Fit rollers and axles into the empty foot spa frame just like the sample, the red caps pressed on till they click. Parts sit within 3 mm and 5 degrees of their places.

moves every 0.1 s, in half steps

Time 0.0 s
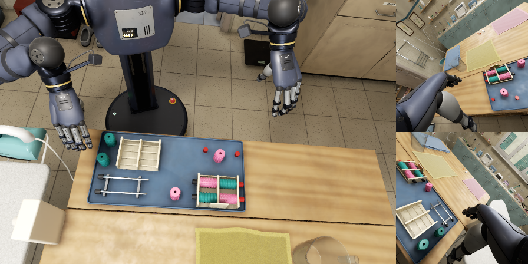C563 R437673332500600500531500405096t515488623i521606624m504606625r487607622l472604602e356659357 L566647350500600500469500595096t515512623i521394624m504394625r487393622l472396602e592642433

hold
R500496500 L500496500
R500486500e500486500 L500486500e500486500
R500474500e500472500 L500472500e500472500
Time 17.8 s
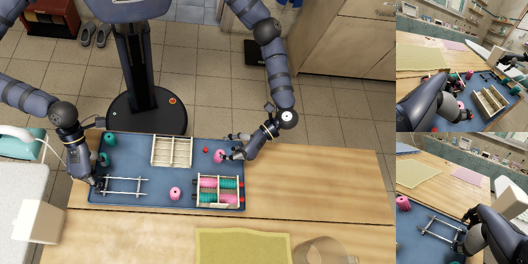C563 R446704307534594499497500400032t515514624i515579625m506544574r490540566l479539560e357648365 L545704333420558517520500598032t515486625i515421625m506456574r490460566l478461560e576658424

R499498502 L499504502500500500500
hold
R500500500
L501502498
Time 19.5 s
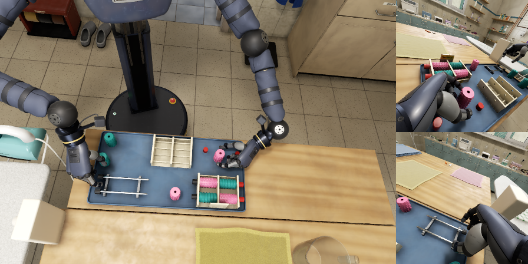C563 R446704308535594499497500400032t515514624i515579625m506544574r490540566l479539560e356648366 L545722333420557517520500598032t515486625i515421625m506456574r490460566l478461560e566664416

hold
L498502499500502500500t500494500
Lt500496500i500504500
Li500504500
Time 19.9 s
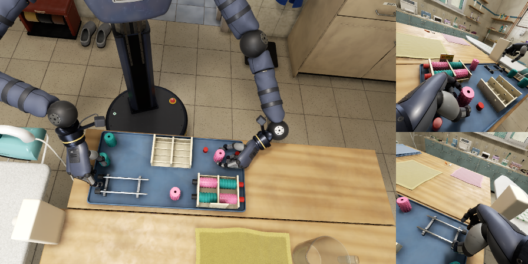C563 R446704308535594499497500400032t515514624i515579625m506544574r490540566l479539560e356648366 L545722333420557517521500598023t515479624i515426625m506456574r490460566l478461560e565663414

L502498501t500496500i500504500
L500488500i500504500
L497476501500498496500t499500500i500501500
L485466505500498485500t500494499i500507499m500501499r500500498l501500499
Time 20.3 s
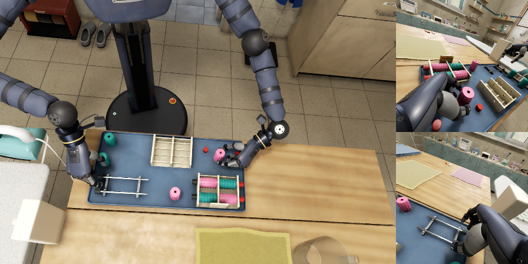C563 R446704307535594499497500400032t515514624i515579625m506544574r490540566l479539560e356648366 L544720333420558517521500598020t515477625i515428625m506456574r490460566l478461560e568663417

L471458508498498478500t501488497i501512497m500500497r500500497l501500497
L462454509498498473500t502484496i502516496e553464547
L451452511497496464500m500500497r500500497l501500497
L435450513496496455500t502483496i502516496m500500497r500500497l501500497
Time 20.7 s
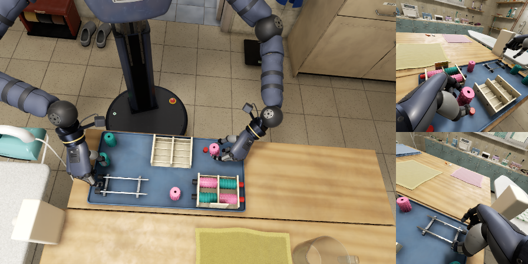C563 R446704308535594499497500400032t515514624i515579625m506544574r490540566l479539560e356648366 L537711334435575514518497598018t515476624i516430625m506456571r490460563l479461557e580655427

L424462517494496455500m500500497
L422476518495496459500t501484496m500500497r500500497l500500498e520444482
L422488518495496459500m500500497r500499497l500500498
L421494516495496457500
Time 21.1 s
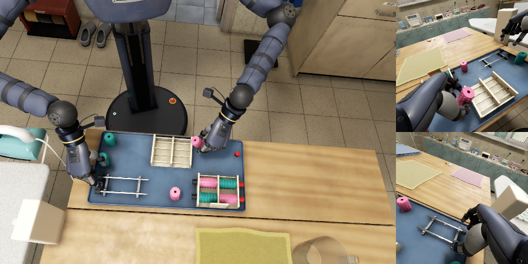C563 R446704308535594499497500400032t515514624i515579625m506544574r490540566l479539560e356648366 L522706338463593510514495599017t515475624i515430625m506456567r490460560l479461554e584644425

L417498514495496457500m500500497r500499497l500499498
L412500515494494455500
L408504515494494450500m500500497r500499498
L407512517494494450500
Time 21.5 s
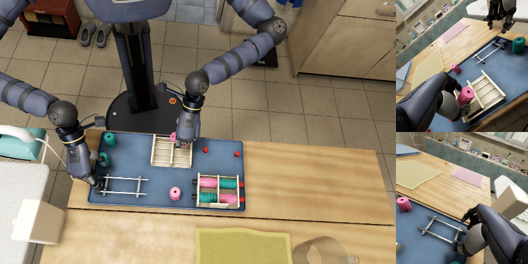C563 R446704308535594499497500400032t515514624i515579625m506544574r490540566l479539560e356648366 L504707342497600505509495599017t515475624i515430625m506456564r490459557l479460552e574649411

L417516514494494455500m500499498r500499499l500499499e404522417
L442514511496496466500
L469508507497498480500
L490506504r499498499l500499499
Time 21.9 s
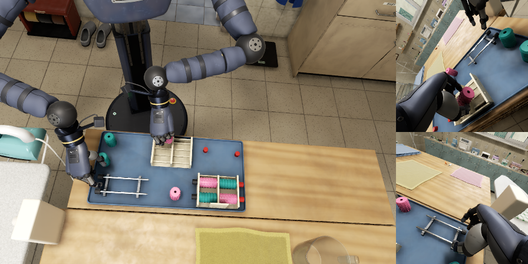C563 R446704307535594499497500400032t515514624i515579625m506544574r490540566l479539560e356648366 L491709344522598502505497600018t515475624i515430625m506455562r490458556l478459551e557652398

hold
hold
hold
L498514499500502494500
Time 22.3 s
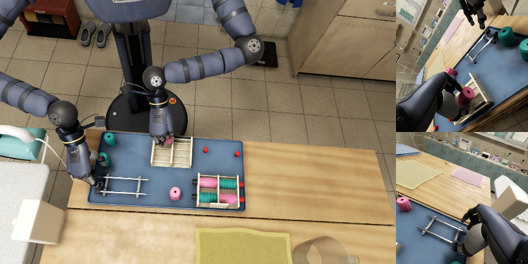C563 R446704308535594499497500400032t515514624i515579625m506544574r490540566l479539560e356648366 L491709344523597502505497600018t515475624i515430625m506455562r490457555l478458550e557653397

L501526498499504487500
L505526498499502480500
L509520499499500476500
L504518501498500473500
